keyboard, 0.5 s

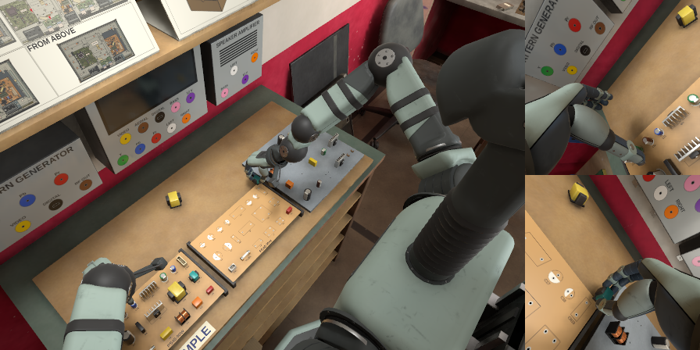R 7 838 664, -1 100 0, -83 -1 55, 16, tips 13 26 104, 20 54 105, 5 54 105, -8 34 51. L -288 747 300, 0 100 0, 75 0 -66, 81, tips 13 10 103, 18 -89 104, 3 -89 105, -11 -90 102. Base. Camera 904, 2 78 63, 100 -3 0

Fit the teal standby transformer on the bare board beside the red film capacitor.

R> d46 f4 s53 e6 j1 x15 thumb 1 2 0 index 0 -2 0 middle 1 -1 0 ring 0 1 -4
